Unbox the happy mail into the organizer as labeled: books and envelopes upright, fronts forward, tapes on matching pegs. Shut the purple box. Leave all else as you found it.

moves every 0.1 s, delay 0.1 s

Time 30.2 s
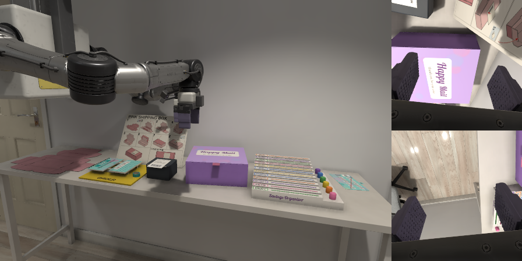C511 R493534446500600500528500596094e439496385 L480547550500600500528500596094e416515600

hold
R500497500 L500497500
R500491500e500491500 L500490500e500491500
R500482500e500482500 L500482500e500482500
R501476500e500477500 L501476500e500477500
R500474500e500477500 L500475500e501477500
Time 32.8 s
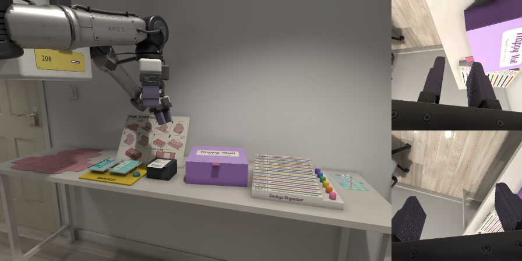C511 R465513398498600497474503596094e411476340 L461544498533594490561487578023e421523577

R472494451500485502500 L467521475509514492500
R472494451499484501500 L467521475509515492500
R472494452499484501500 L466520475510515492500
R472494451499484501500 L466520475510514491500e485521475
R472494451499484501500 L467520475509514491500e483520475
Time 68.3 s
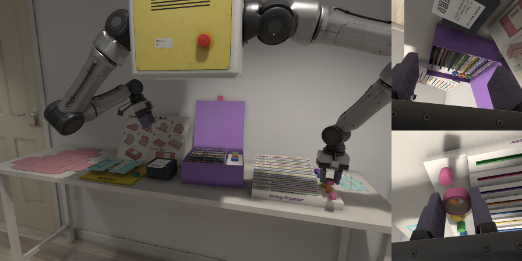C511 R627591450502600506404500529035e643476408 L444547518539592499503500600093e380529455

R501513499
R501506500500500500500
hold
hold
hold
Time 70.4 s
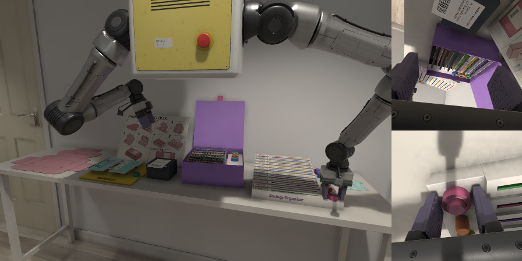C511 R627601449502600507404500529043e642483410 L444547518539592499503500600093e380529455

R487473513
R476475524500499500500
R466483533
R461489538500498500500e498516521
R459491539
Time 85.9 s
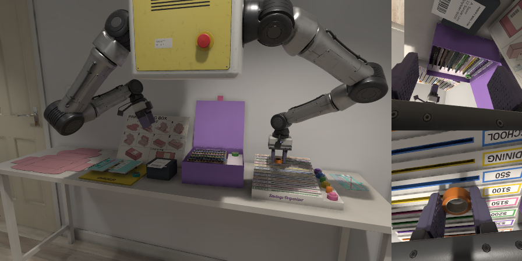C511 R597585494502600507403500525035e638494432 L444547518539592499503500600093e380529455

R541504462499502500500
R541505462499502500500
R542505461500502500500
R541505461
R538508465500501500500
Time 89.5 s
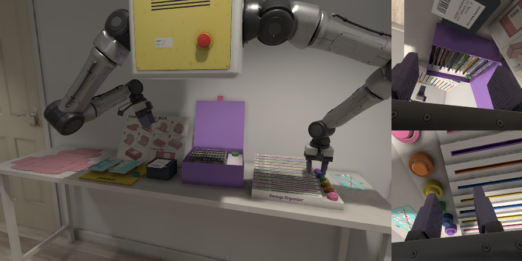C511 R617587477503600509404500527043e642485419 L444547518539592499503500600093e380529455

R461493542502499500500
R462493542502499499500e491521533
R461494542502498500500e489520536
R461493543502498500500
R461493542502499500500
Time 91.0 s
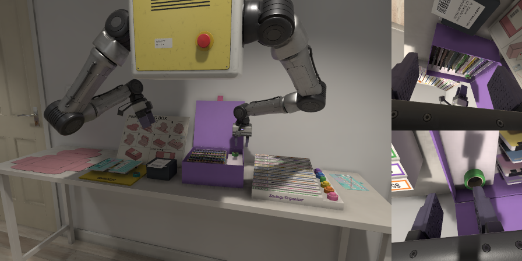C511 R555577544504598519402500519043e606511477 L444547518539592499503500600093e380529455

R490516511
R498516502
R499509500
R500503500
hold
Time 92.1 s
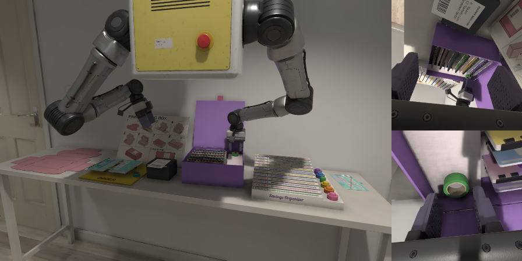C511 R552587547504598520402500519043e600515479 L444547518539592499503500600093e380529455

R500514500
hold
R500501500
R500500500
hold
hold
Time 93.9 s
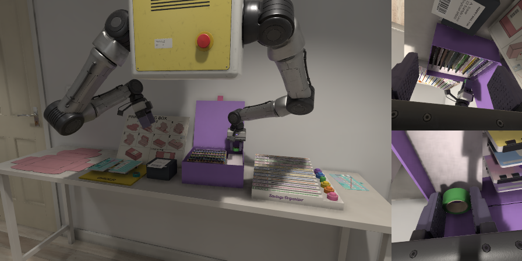C511 R554580546504598520402500519035e605511478 L444547518539592499503500600093e380529455

R539489473500501500500e536489472
R545501466500502500500e537491465
R546504467500502500500
R547505468
R547505467500502500500
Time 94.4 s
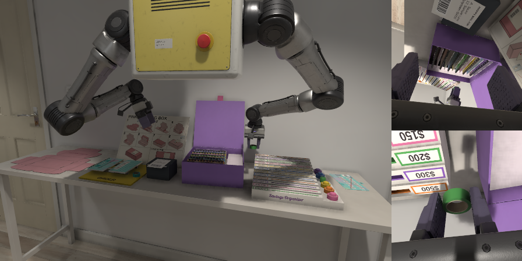C511 R577578530504598521402500521035e623505460 L444547518539592499503500600093e380529455

R547505467
R546505468500502500500
R546505468e520481468
R546505468499502500500
R546505468
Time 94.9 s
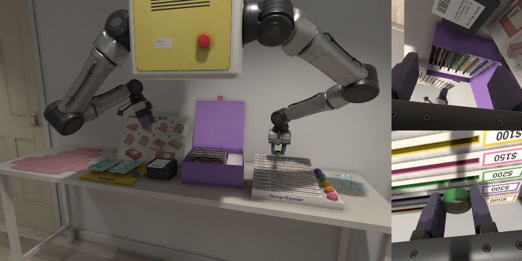C511 R603581512505598520403500525035e636496440 L444547518539592499503500600093e380529455

R546505468500502500500
R546505467
R547505468500501500500
R546506468500502500500
R544509469
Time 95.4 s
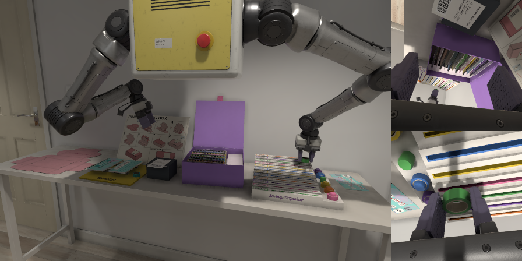C511 R627584495505598520404499528035e641487424 L444547518539592499503500600093e380529455

R535519475500501499500
R524528483
R511526492500501500500
R503517497e497508506
R500509500e499503507
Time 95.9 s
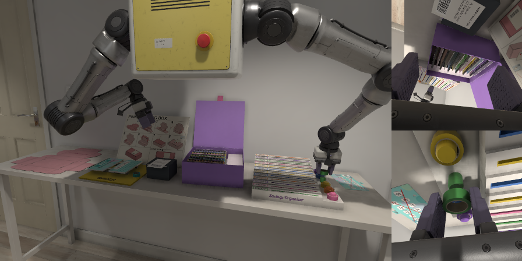C511 R639595486506598520404500529035e641489423 L444547518539592499503500600093e380529455

R500504501e499503503
Re500501501
hold
hold
R500500500
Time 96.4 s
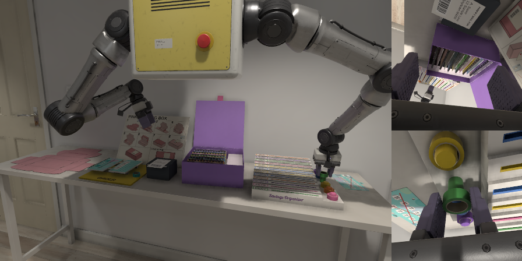C511 R639596487506598520404500529035e641489424 L444547518539592499503500600093e380529455

R500501500
R500504500
R500509500
R500514500
R500517500
R500513500
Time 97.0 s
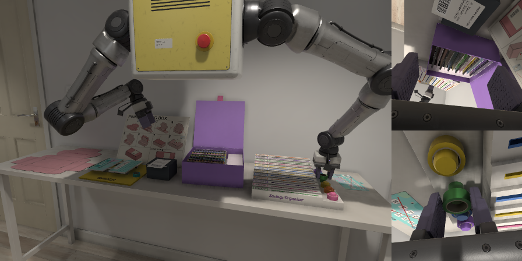C511 R639600487506598520404500529035e639493426 L444547518539592499503500600093e380529455

R500506500
hold
R500500500
hold
hold
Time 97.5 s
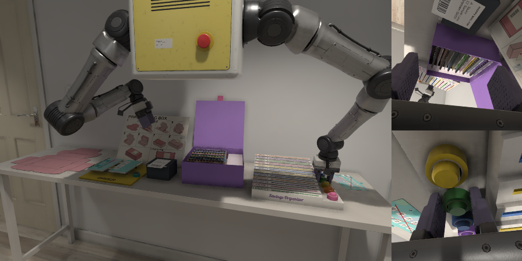C511 R639603487506598520404500529035e638494426 L444547518539592499503500600093e380529455

R500500500500500500510
R500500500500500500508
hold
hold
R500499500
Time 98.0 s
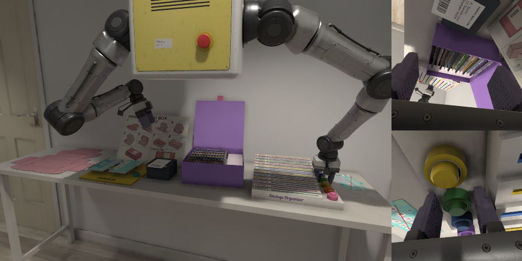C511 R639603487506598520404500529043e638494426 L444547518539592499503500600093e380529455

R500492500
R501483500
R501468500
R498455501500499500500
R489450502499495500500
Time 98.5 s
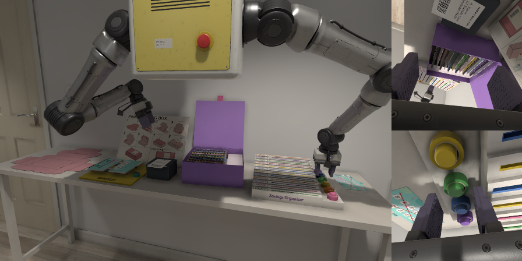C511 R638590487506598520404500529043e642486421 L444547518539592499503500600093e380529455

R478453504499491500500
R464466507498487499500
R454481509498483499500
R447493511498481499500
R447499510497481499500e496514520
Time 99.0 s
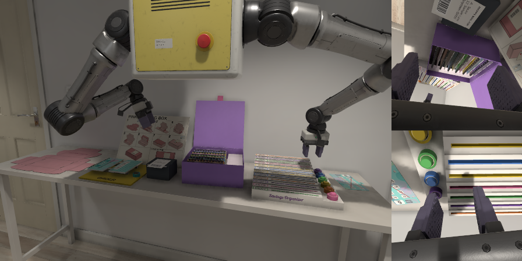C511 R619574490503598518400503504043e643481421 L444547518539592499503500600093e380529455

R447501510497480499500e495516524
R448501510498480499500e493518525
R448501509498481499500
R448500509498481499500
R448500510497481499500
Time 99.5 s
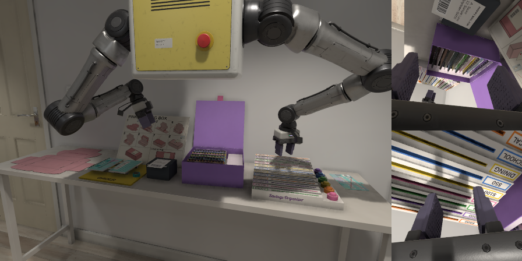C511 R591575495500599514406504467043e639491434 L444547518539592499503500600093e380529455

R449501509497481499500
R449501509498481499500
R449500509498481498500e479518538
R448500510498481498500
R448500511498481499500
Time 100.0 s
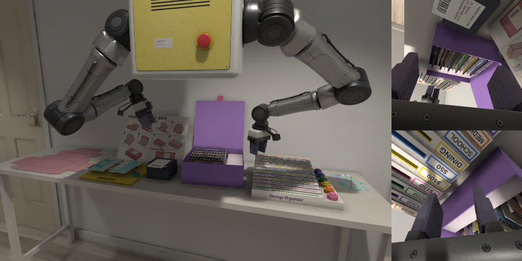C511 R563575501499600510423505436043e628502454 L444547518539592499503500600093e380529455

R449501509497481499500
R449500509497481499500
R449500509498481499500e465511539
R448500509498481499500
R449501510498481499500
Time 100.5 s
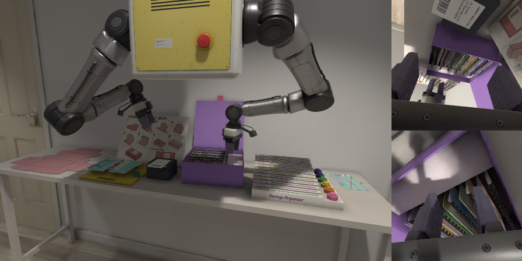C511 R535575506498600504451503413043e610510474 L444547518539592499503500600093e380529455

R449501510497481499500
R451503509497481499500
R456507508498483499500
R471513505499489499500
R487518502
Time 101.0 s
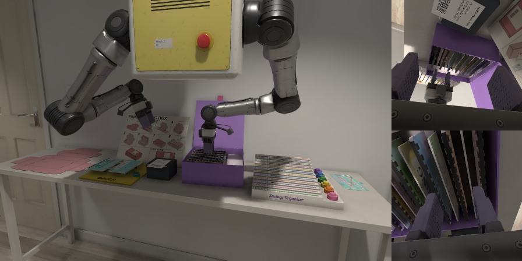C511 R511578510500600500480500402043e588514488 L444547518539592499503500600093e380529455

R498515500500499500500
R500508500
R500503501
hold
hold
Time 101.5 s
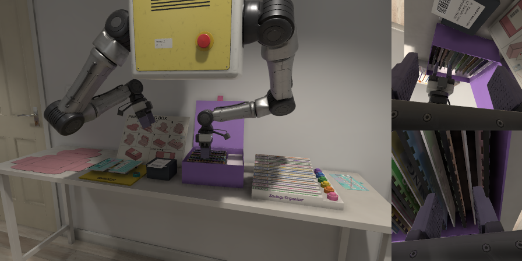C511 R510583510500600500481500402043e586515487 L444547518539592499503500600093e380529455

hold
R501500500500500500469
hold
hold
hold
hold
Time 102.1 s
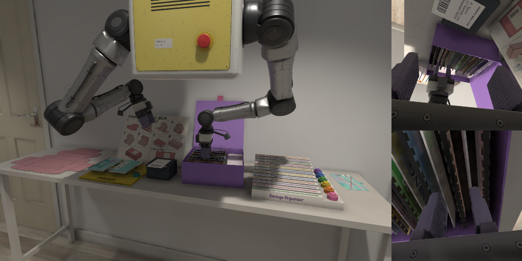C511 R511583510500600500481500402026e586515487 L444547518539592499503500600093e380529455

hold
hold
hold
R500503500
R499510500
R499516499
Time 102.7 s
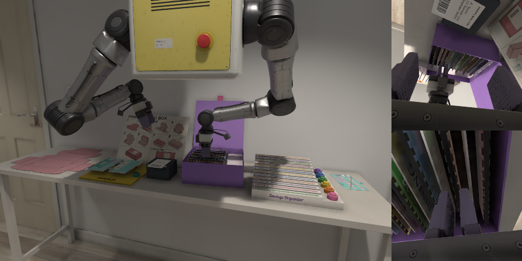C511 R511584510500600500481500402012e585516487 L444547518539592499503500600093e380529455

R499519499e495505498
R500516500
R500509501
hold
hold
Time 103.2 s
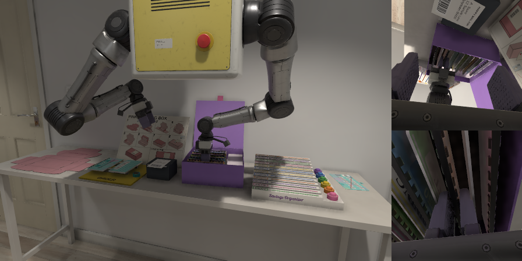C511 R510591510500600500481500402012e584518486 L444547518539592499503500600093e380529455

R500500500
hold
hold
R500500500500500500488
hold
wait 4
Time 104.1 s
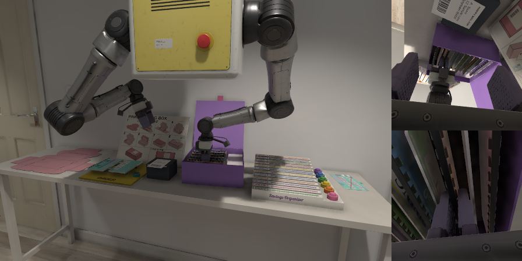C511 R510591510500600500481500402008e584518486 L444547518539592499503500600093e380529455

R500496500
R500488500
R500476500
R500464500
R503455501
R509450502
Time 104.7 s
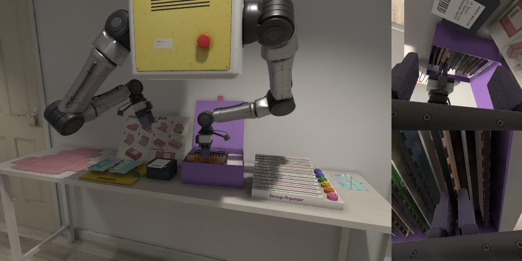C511 R510579510500600500481500402008e588513489 L444547518539592499503500600093e380529455

R521456503500501500500
R538471505e536476495
R551485506500502500500
R555492508
R556495508499502500500
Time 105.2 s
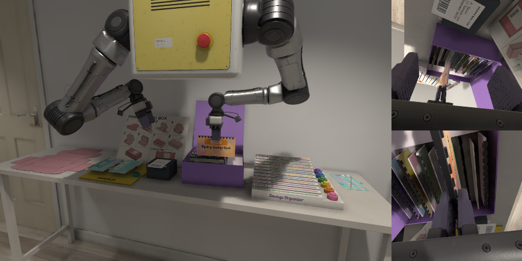C511 R529562513500600500479500402008e607501484 L444547518539592499503500600093e380529455

R556495508
R556496508500501500500
R556496508501502499500
R555495508
R556495508500502500500e526480476
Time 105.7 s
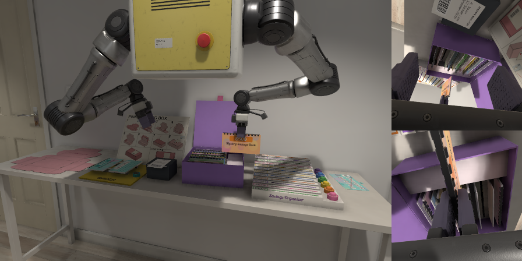C511 R559560517500600500476500403008e625492470 L444547518539592499503500600093e380529455

R556496507e523480477
R556495508500501500500
R555495508500502499500
R555495508500502499500
R556496508
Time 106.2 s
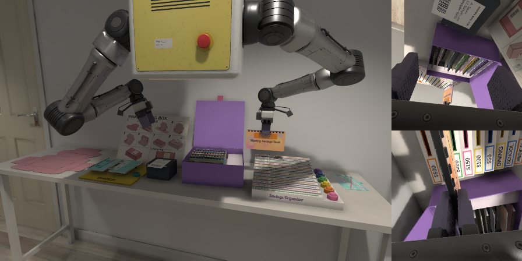C511 R589557521500600500473500404008e635483458 L444547518539592499503500600093e380529455

R556497508500502500500
R548505506
R536519505
R521526503
R508521501
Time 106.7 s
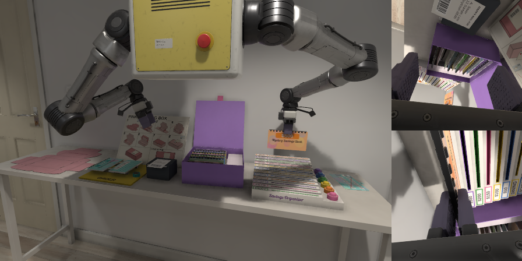C511 R614562525500600500471500404008e637483454 L444547518539592499503500600093e380529455

R501512500
R499506500
R500503500
Re500497502
hold
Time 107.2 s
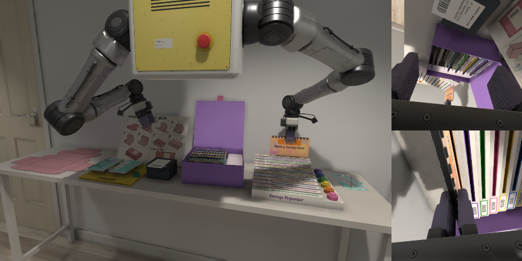C511 R615567525500600500472500404008e636484455 L444547518539592499503500600093e380529455

hold
hold
R500500499501500502500
R501501499502500504500
R502503498501501504500
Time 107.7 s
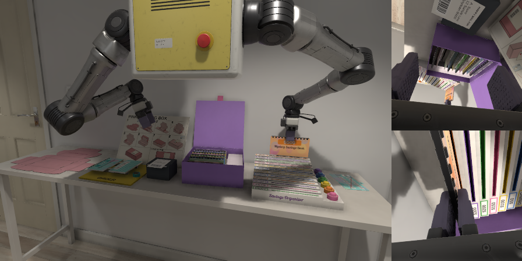C511 R615567524498600501472500404008e637484454 L444547518539592499503500600093e380529455

R502505499
R501505500500500499500
R501506500
R499511500499500497500
R497516501499500497500
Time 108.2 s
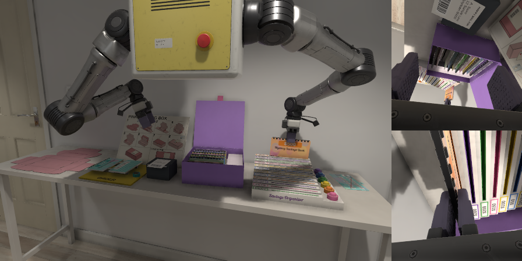C511 R616570524497600501471500404008e636486454 L444547518539592499503500600093e380529455

R497516501
R499512500500500499500
R500506500
R500502500
hold
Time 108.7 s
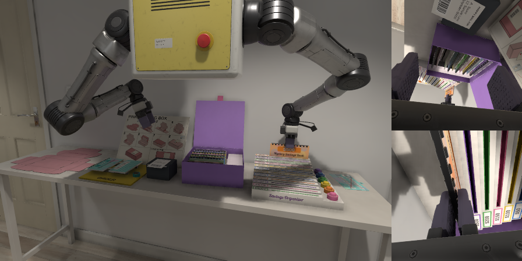C511 R615576524500600500471500404008e634489456 L444547518539592499503500600093e380529455

hold
R500500500500500500510
R500500500500500500504
hold
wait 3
R500499500
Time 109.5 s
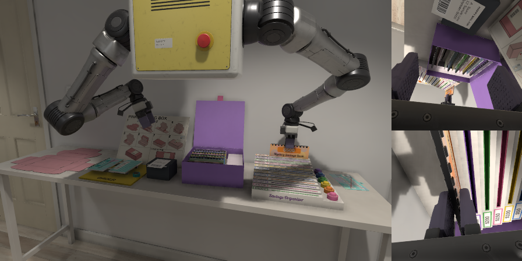C511 R615576524500600500471500404012e634489456 L444547518539592499503500600093e380529455

R500492500
R498484501
R489474504
R477470507500499500500
R462482510
